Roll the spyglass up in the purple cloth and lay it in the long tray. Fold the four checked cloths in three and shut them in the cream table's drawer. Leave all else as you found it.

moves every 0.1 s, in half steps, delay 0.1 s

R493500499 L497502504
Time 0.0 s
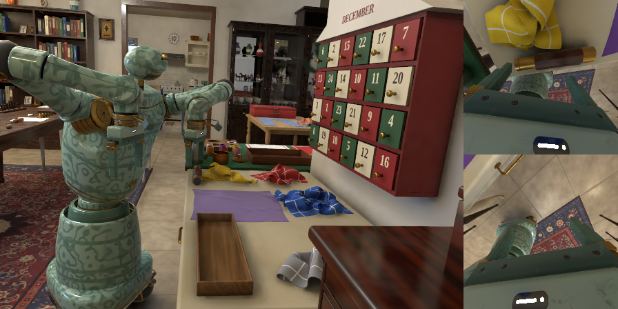C512 R430565478500600501471501404110e356494464 L471577562500600500473501404110e488506631

E490491
E464469
L497500499 E432441
E407420
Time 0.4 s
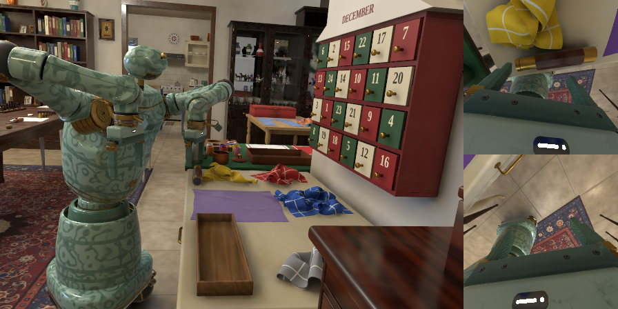C512 R430564478500600501471500404110e356494464 L470577562500600500473500404110e488506631

E401414
R494500499 E417428
E448455
hold
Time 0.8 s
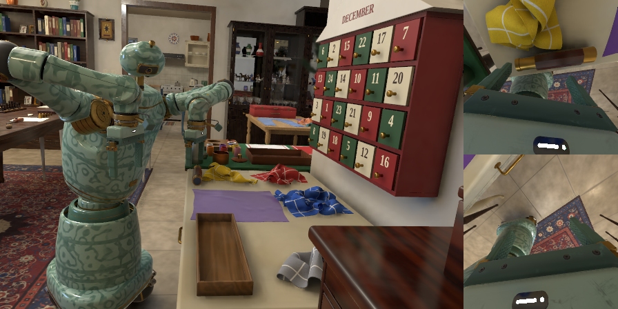C512 R430564478500600501471500404110e356494464 L470577562500600500473500404110e488506631

hold
hold
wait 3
E496501
E477510
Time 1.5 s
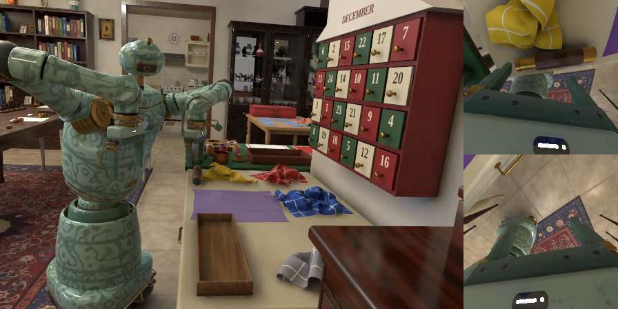C512 R430564478500600501471500404110e356494464 L470577562500600500473500404110e488506631

E445524
E411541
E384553
E374557
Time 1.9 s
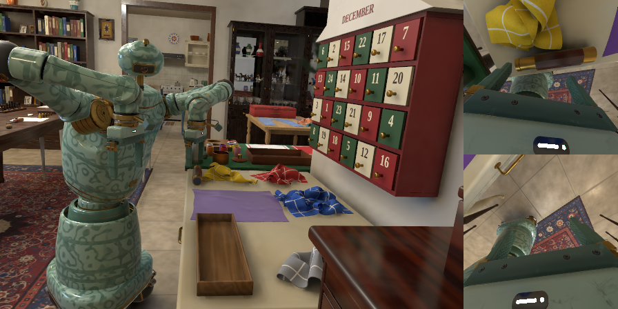C512 R430564478500600501471500404110e356494464 L470577562500600500473500404110e488506631

E382554
E407542
E443526
hold
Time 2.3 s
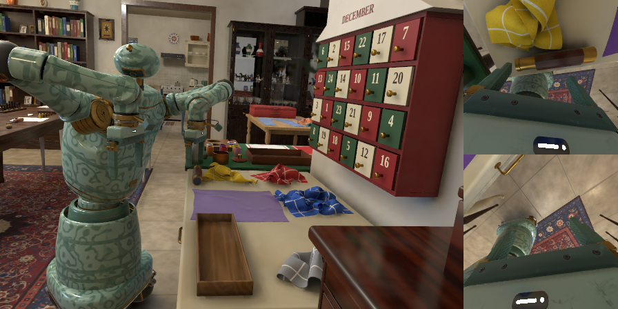C512 R430564478500600501471500404110e356494464 L470577562500600500473500404110e488506631

hold
hold
hold
hold
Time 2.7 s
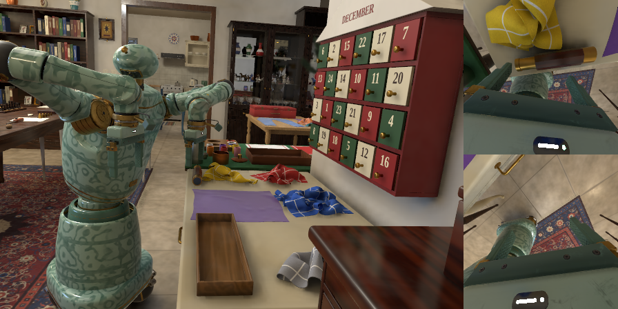C512 R430564478500600501471500404110e356494464 L470577562500600500473500404110e488506631

hold
R494498499 L496498501
R492490499e531484493 L496490501e498496498
R490474500500500498500e530468495 L496476501500500498500e488472500
R490458500e527454493 L496458501e480456501
R490448500e529448493 L494448501e478452502
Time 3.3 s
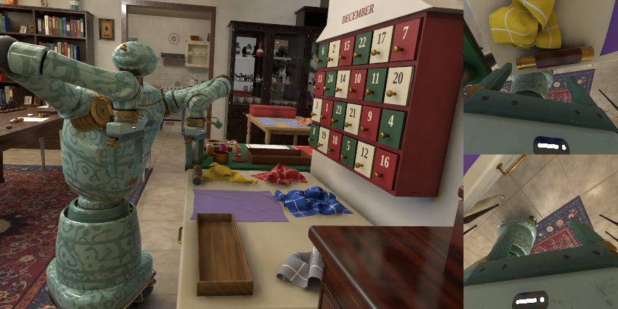C512 R430561478500600501471501404110e356491465 L470573562501600500473501404110e486501631

R492444499e530446495 L496444501e478452504
R494450499e531450493 L496450501e484462503
R494456499e535452492 L498456500e488472500
R494462499e535452492 L496462501e490476500
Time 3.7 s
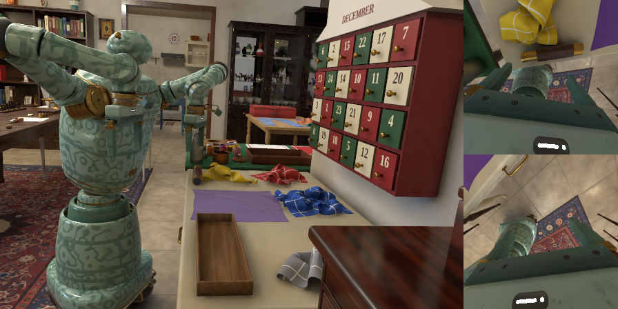C512 R429548478500600501471501404110e355478465 L470561563501600500473501404110e479485632

R494462499e536450494 L498462500e489476498
R494460501e536450496 L498462500e491478497
R496460499e536452496 L498462500e491478497
R496460499e538452498 L498462500e491480497
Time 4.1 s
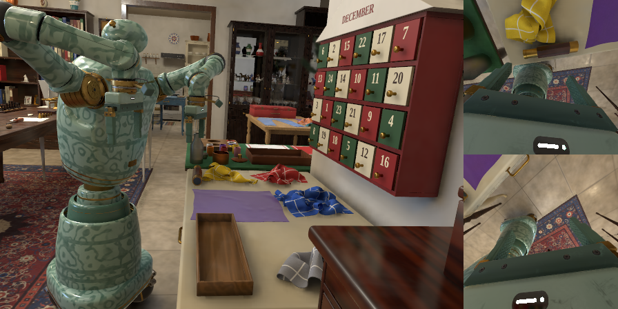C512 R429540478500600501471501404110e355468466 L470553562501600500473501404110e475476632

R494464499e538450498 L498464500e493482497
R496472499e544450497 L498472500e495488495
R496486499e546464496 Le501500492
R496496499500500500500e542484497
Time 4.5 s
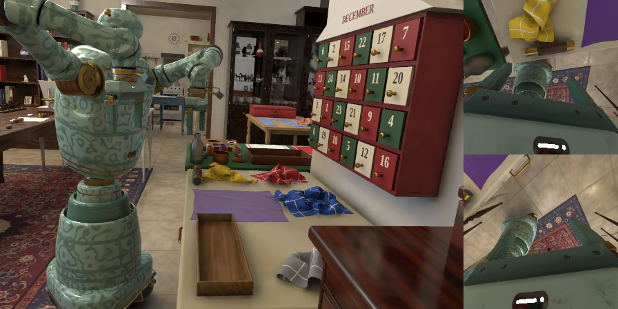C512 R430534478500600501471501404110e356459466 L470547562501600500473501404110e472469632

Re538498498
L498500500500500500500
hold
L496498501
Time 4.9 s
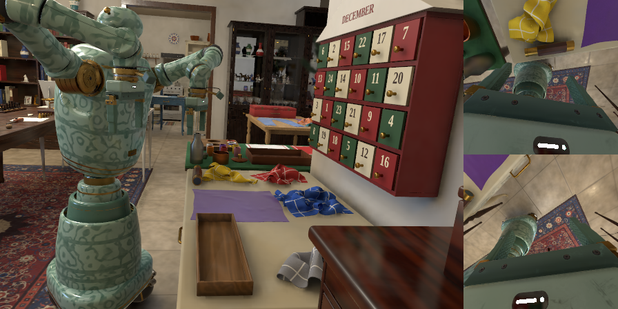C512 R430535478500600501471501404110e356460466 L471547562501600501473501404110e473469632

E507499
E527498
E556495
E589493
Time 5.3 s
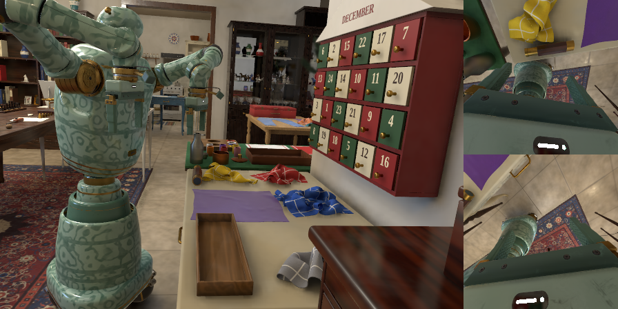C512 R430535478500600501471501404110e356460466 L471547562501600501473501404110e473469632

E618490
E641488
E655487
E662487
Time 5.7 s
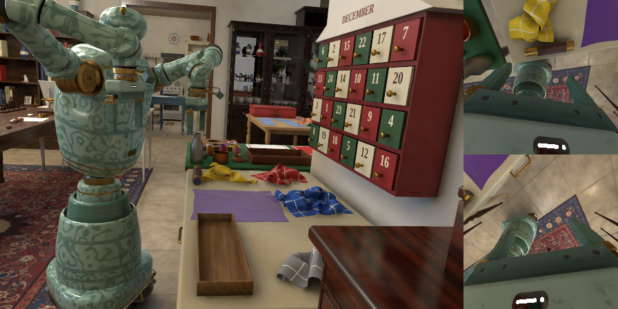C512 R430534478500600501471501404110e356460466 L471547562501600501473501404110e473469632

E658487
E644488
E621490
E592492
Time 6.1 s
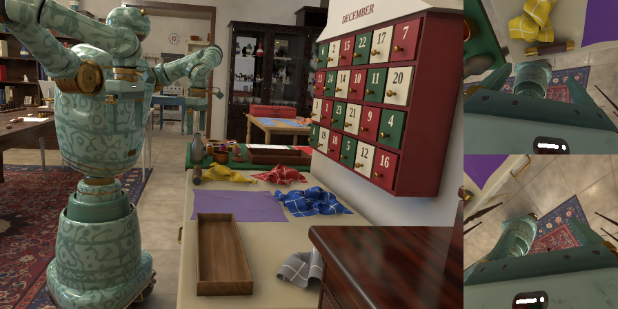C512 R430534478500600501471501404110e356460466 L471547562501600501473501404110e473469632

E557495
hold
hold
hold
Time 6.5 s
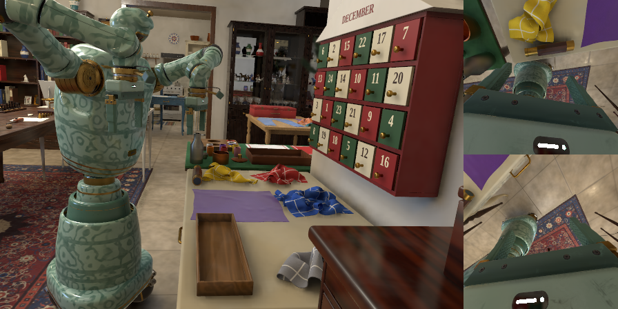C512 R430534478500600501471501404110e356460466 L471547562501600501473501404110e473469632

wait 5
L497500503
B500499501
L497500503 B501498501
L495500504 B501498501
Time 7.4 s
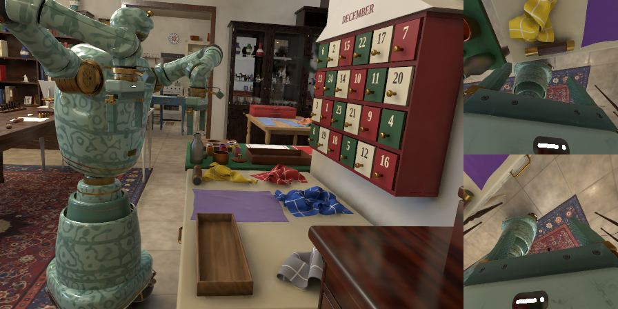C512 R430534478500600501472501404110e356460465 L471547563501600500473501404110e473469632

L495502505 B501497501
L496500507 B501497501
L495500505500502500500 B501496502
L495500505 B501496502
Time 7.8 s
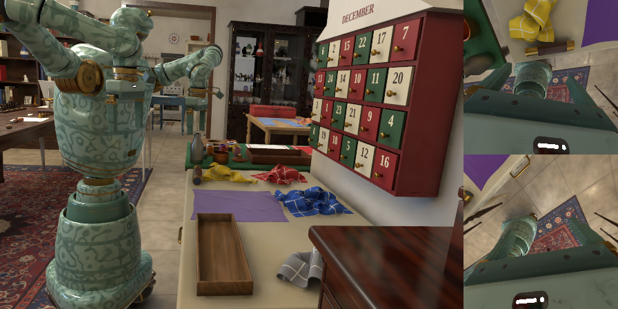C512 R430534476500600501472501404110e357460464 L471547563501600500473501404110e473469632

L496502507 B502495502
L496500509 B502495502
L496500509 B502494503
L494500510500502500500 B502494503
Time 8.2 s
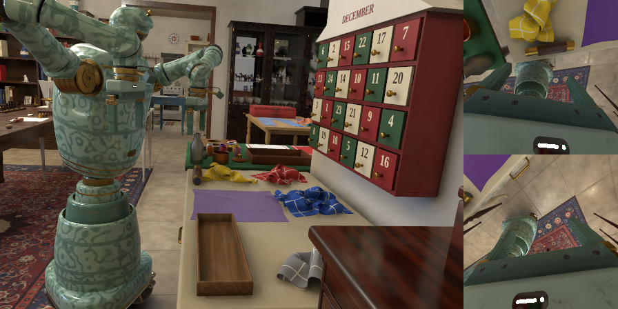C512 R431534475500600501472501404110e358460462 L471547563500600500473501404110e473469632

L494500510 B502493503
L495502512 B502493503
L495500512 B502493503
L495500512500502500500 B503492503
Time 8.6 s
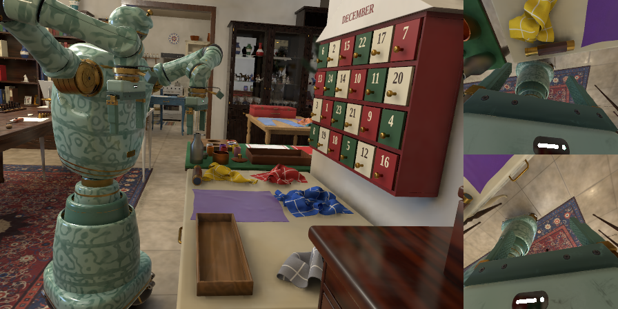C512 R433534472500600501473501404110e359460459 L470547563500600500473501404110e472469632

L495500514 B503491504
L495502512500502500500 B503491504
L493500514 B503491504
L494500516500502500500 B503490504
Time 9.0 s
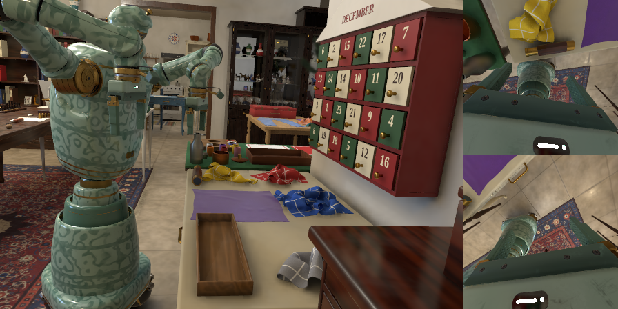C512 R434534469500600501474501403110e361460455 L471547563500600500473500404110e472469632

L496500515 B503490505
L494502516500502500500 B503489505
L493502516 B504489505
L493500516500502500500 B504489505
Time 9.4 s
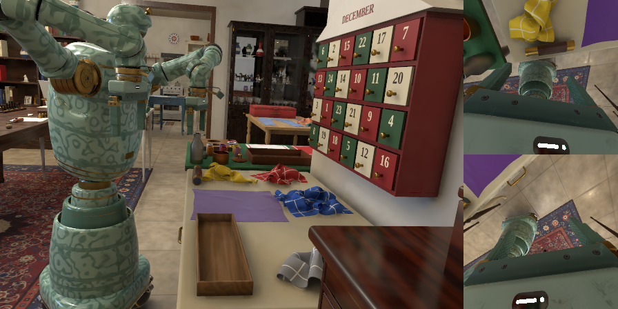C512 R436534466500600501476501403110e363460450 L470547563500600500473500404110e472469632

L494500518500502500500 B504488505
L494500520500502500500 B504488506
L494500518500502500500 B504488506
L494502520500502500500 B504487506
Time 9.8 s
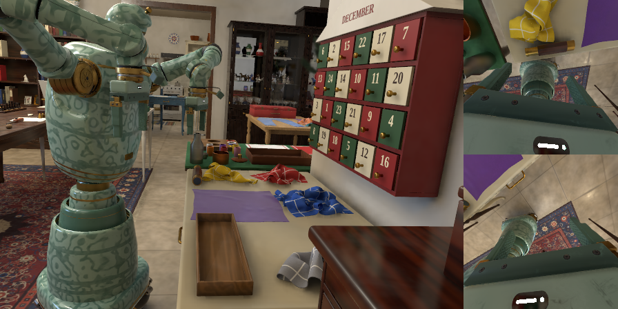C512 R438534462500600501477501403110e365460445 L471547563500600500473500404110e471469633

L492502520500502500500 B504486506
L491500518500502500500 B504486506
L494500520500502500500 B505486506
L494500522500504500500 B505486506
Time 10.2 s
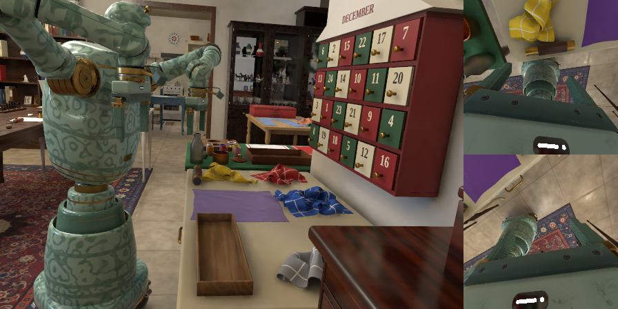C512 R440534457500600501479501402110e368460439 L470547563500600500473500404110e470469633

L494500522 B505486507
L492500522 B505485507
L492500522502502500500 B505485506
L494502521502504500500 B505485507
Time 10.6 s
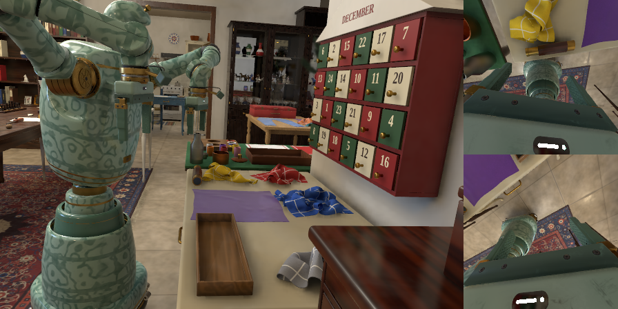C512 R444534452500600501481501402110e372460432 L471547563500600500474500404110e469469633

L494500521500504500500 B505485507
L494500523 B505484507
L492500524500502500500 B505484507
L492502524500504500500 B505484507
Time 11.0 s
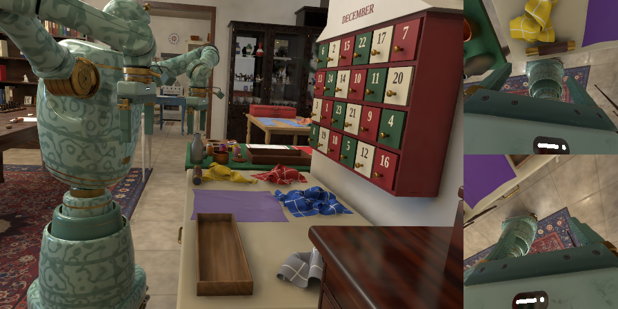C512 R447534447500600501483501401110e375460426 L471547563500600500473500404110e467469633

L492502526 B505483507
L492502525500502500500 B505483508
L491500523 B506483508
L493500523500504500500 B506483508
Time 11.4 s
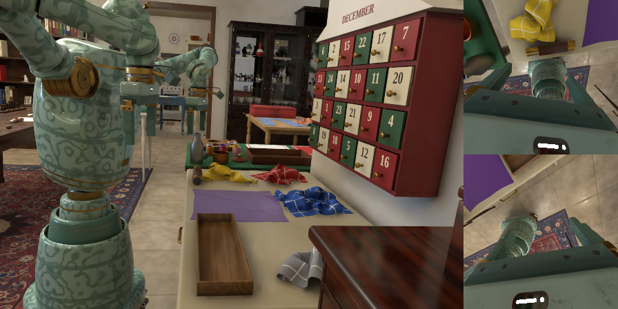C512 R450534442500600501485501401110e379460418 L470547564500600500473500404110e465470634

L493500523 B506483508
L493500525502502500500 B505483508
L493500525502502498500 B505483507
L491500525500504500500 B506483507
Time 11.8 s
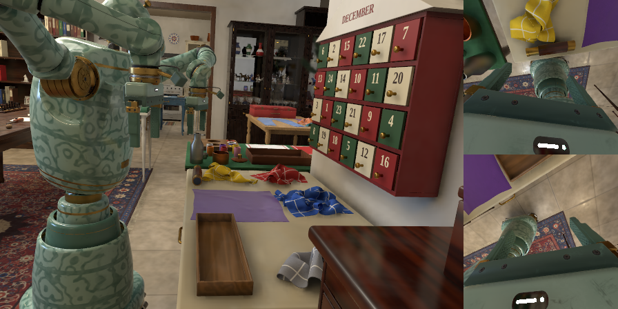C512 R454534436500600501487501401110e383460411 L470547564500600501474501404110e462471633

L493500525500504500500 B506483508
L494502525 B506482508
L492502525500502500500 B506482508
L490500525500504500500 B506482508
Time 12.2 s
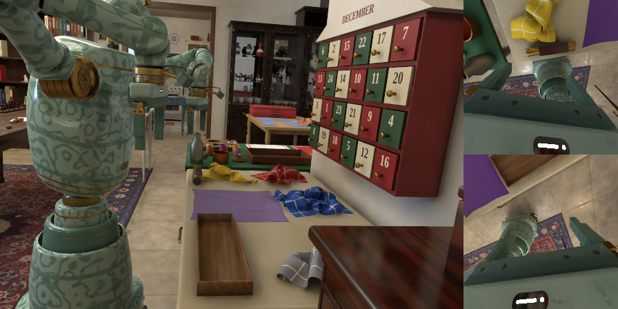C512 R458534431500600501490501401110e388460404 L471547564500600500474500404110e458472634

L492500527500504500500 B505483508
L492500527 B505483508
L492500525500502500500 B506483508
L491500523502504500500 B506482508
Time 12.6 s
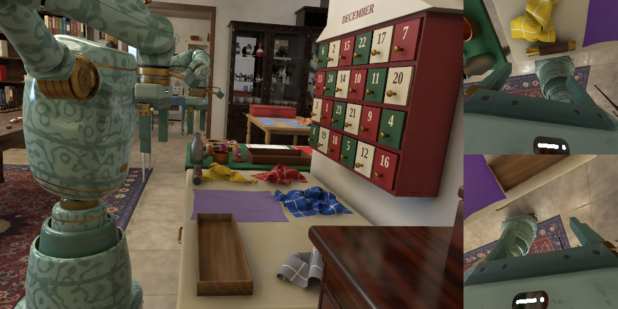C512 R462534425500600501492501400110e393460397 L470547564500600500474500404110e453474634

L493502524502504500500 B506482507
L493500524 B506483508
L491500524500502500500 B506483508
L491500526500504500500 B505483508
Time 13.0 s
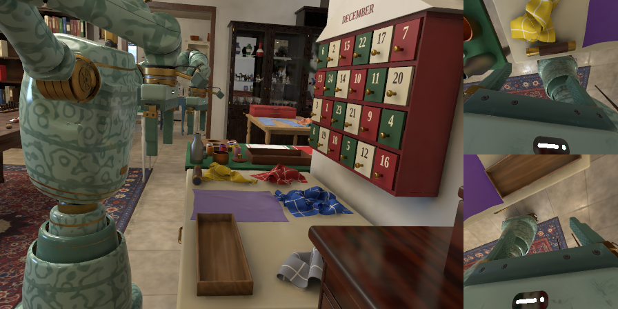C512 R466534420500600501494501400110e398460390 L470547564500600501474501404110e449476633

L493500524500504500500 B505483507
L493500524 B506483507
L493502524500502500500 B506483508
L492502524500504500500 B505483508
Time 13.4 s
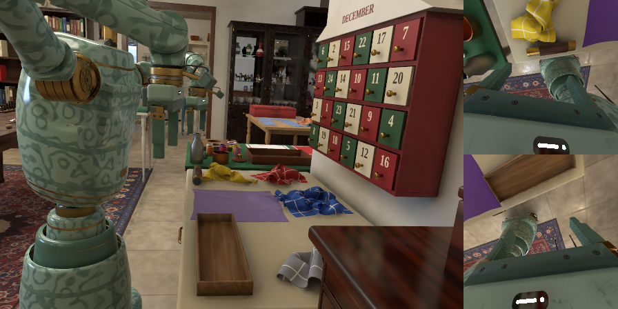C512 R470534414500600501496501400110e403460384 L470547564500600500474500404110e443479632

L492500524 B505483507
L490498522500502500500 B505484507
L492500522502502500500 B505484507
L494500524502502500500 B506484507
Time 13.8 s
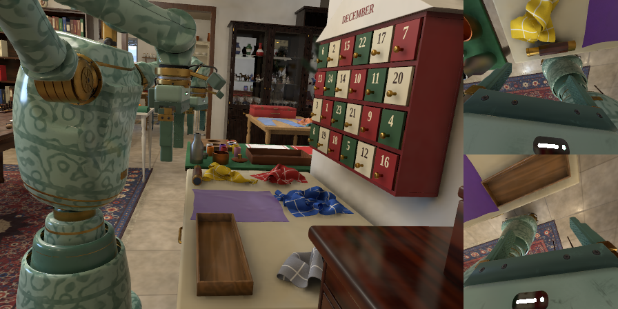C512 R474534409500600501499501400110e407460377 L470547564500600500473500404110e438482630

L494500522500502500500 B506484507
L494500522500504500500 B505485507
L492500524 B505485507
L491500522500502500500 B505485507
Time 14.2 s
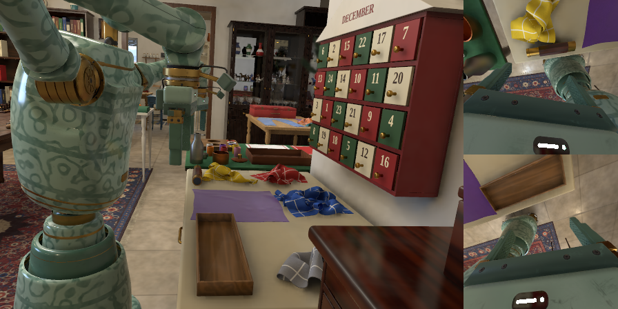C512 R479534405500600501501501400110e412460371 L470547564500600500473500404110e432485628

L493500520500502500500 B505485507
L493500520 B504486506
L491500522500502500500 B504486506
L491500522500504500500 B504486506
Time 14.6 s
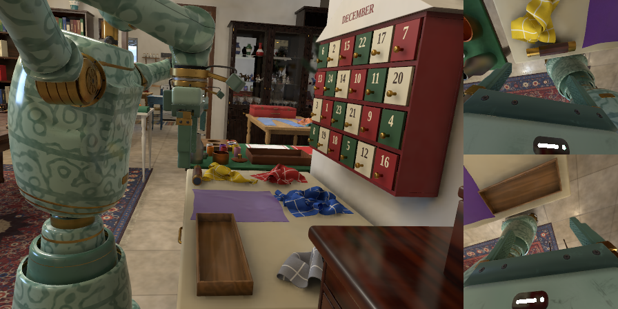C512 R482535401500600501502501400110e415460367 L470547564500600500474500404110e428487626

L493500520 B505487506
L493498518502502500500 B505487506
L493500520 B504487506
L493500518500502500500 B504488506
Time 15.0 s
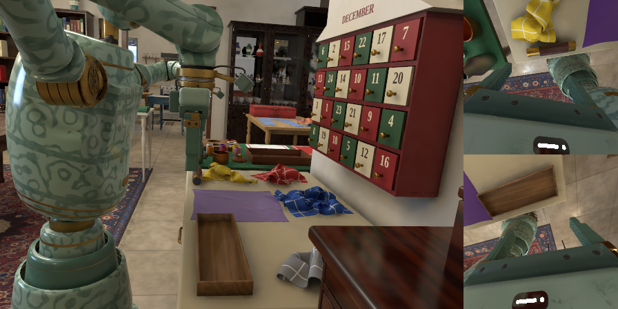C512 R486534397500600501504501400110e421460361 L470547564500600500473500404110e422491622

L491500517 B504488505
L493500518500502500500 B504488505
L493498518 B503489505
L493498515500502500500 B503489505
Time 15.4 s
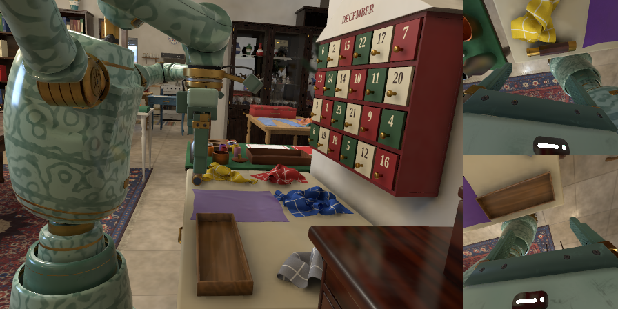C512 R489534394500600501506501400110e424460357 L470547564500600500473500404110e418494619

L493500515500502500500 B503490505
L495500516 B504490505
L495500516500502500500 B504490504
L493498513 B503491504
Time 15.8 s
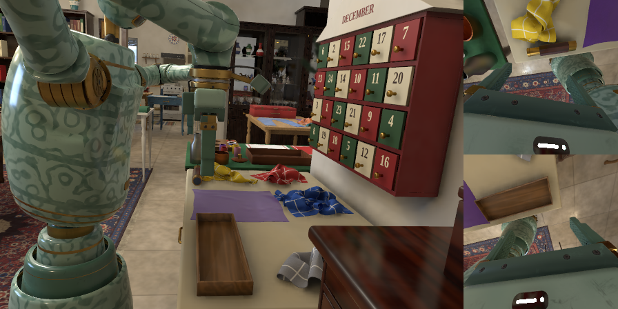C512 R492534391500600501507501400110e428460353 L470547565500600500474500404110e415496616

L491498511 B502492504
L491500513 B502492504
L493500513500502500500 B503492503
L495498512 B503492503
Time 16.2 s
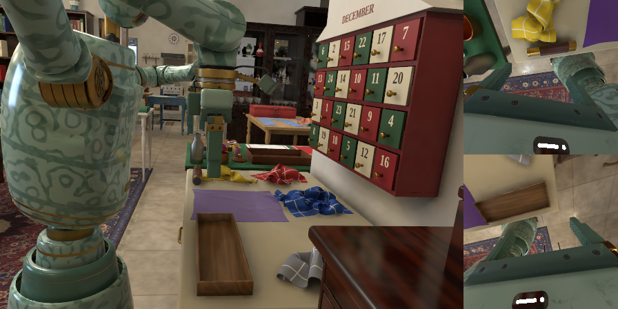C512 R494534389500600501508501400110e430460351 L470547565501600500474500403110e413497614

L495498510 B502493503
L493500509 B502494503
L493500509500502500500 B502494503
L495500508 B502494503
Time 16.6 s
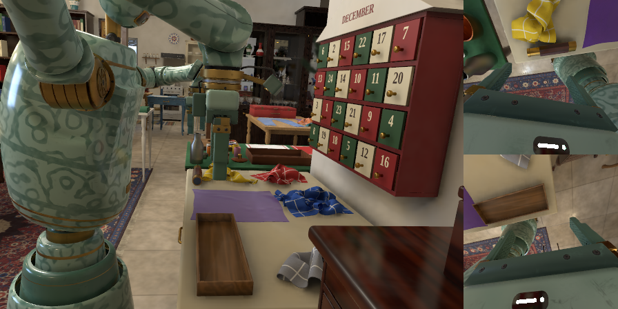C512 R496534387500600501509501400110e432460349 L470547565501600500474500403110e411499612

L493498505 B502495502
L493498507 B501496502
L493500507 B501496502
L493500505 B501497501
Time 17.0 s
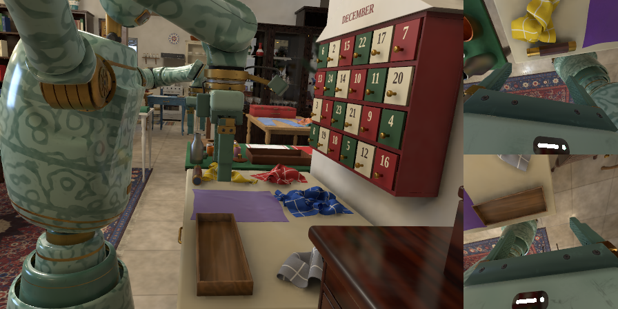C512 R498534386500600501510501401110e434460346 L470547565500600500474500403110e409500609

L496498503 B501497501
L496498503
L494498503500502500500 B501498501
hold
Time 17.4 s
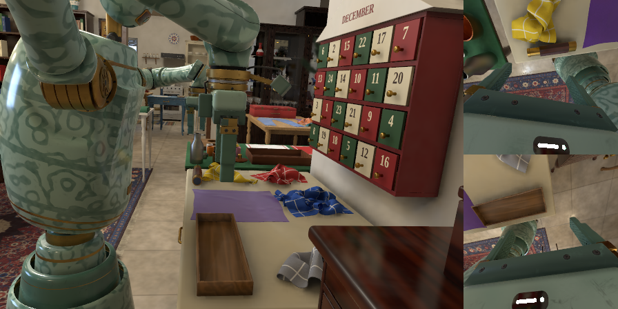C512 R499534385500600501510501401110e435460346 L470547565500600500474500403110e408501608

hold
hold
L494500501
hold
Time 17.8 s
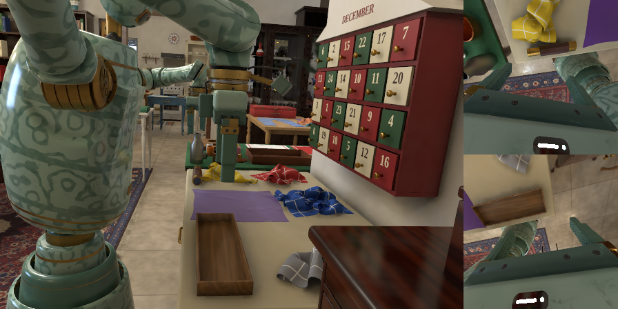C512 R499534385500600501510501401110e435460346 L470547565501600500473500404110e408501608

hold
hold
R494500497 L496500498500504500460
L497500494500510500460
L498500488500518500466
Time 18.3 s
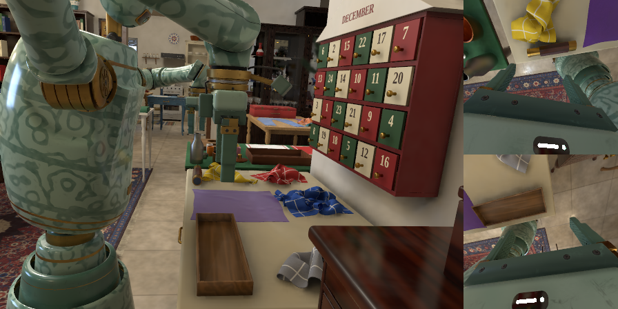C512 R499534385500600501510501401110e435460346 L470547564501600500470500405070e409500608

L500502484500524500500
L500504480500528500500
L500506480500528500500
L500510480500530500500
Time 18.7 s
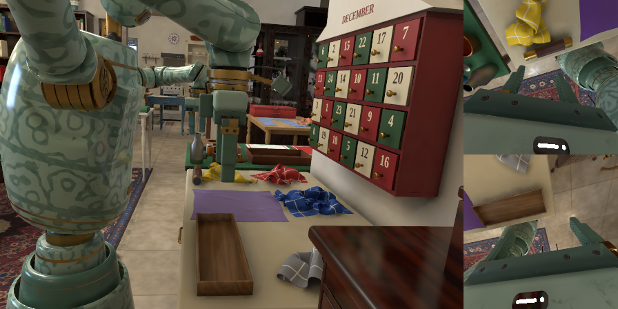C512 R499534385500600501510501401110e435460346 L471548560501600500453501412062e413498608

L500512482500530500500
L500512482500530500500
L498514482500530500500
L500516482500530500500
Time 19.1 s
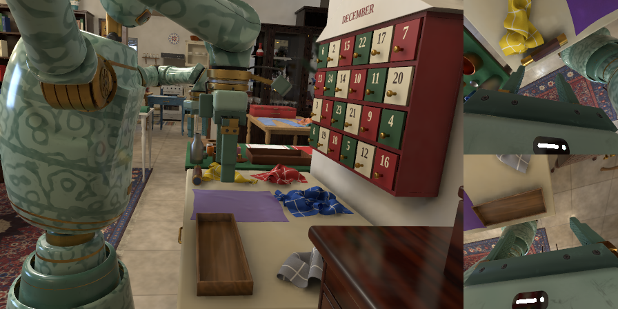C512 R499534385500600501510501401110e435460346 L472551557500600501434501425062e417496608

L500518482498530500500
L500520484498530500500
L500522484500530500500
L498524484500528500500
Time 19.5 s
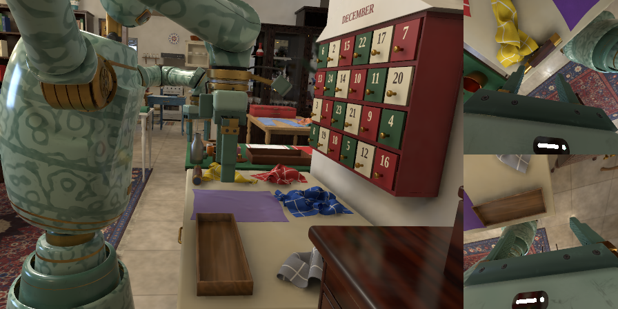C512 R499534385500600501510501401110e435460346 L473555553500600500419500441062e421496607

L498524484500528500500
L498526486500530500500e543488493
L500526486500530500500e546492490
L500528486500530500500
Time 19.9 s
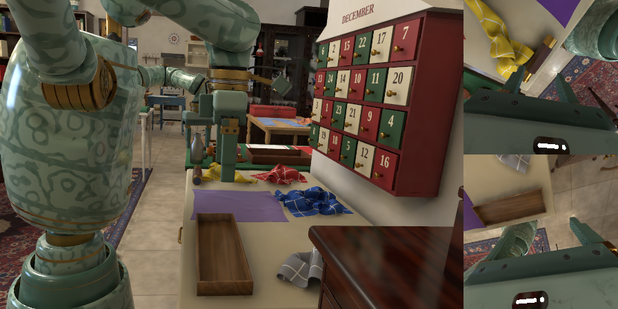C512 R499534385500600501510501401110e435460346 L473561550500600501408500460062e426495606

L500530484498530500500
L498530486500530498500
L498530488500528498500
L498534486500524500500
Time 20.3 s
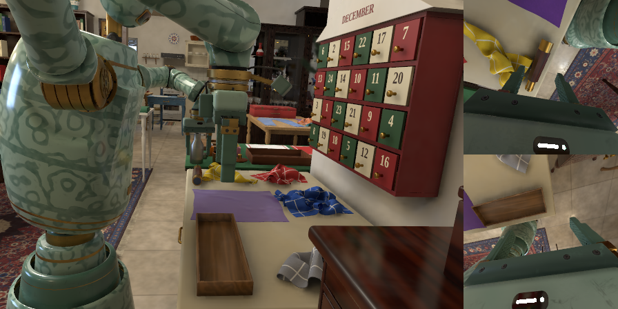C512 R499534385500600501510501401110e435460346 L474566547500600501402500478062e429496606

L500538486500518500500
L499548488
L497556490
L497556494498500500500
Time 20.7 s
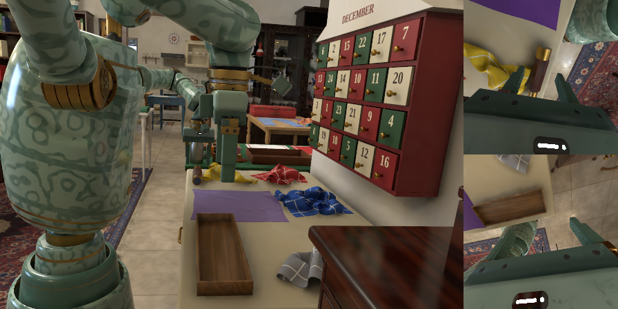C512 R499534385500600501510501401110e435460346 L474577544500600501401500489062e436500604

L497550496
L496544498
L496538500
L496526501
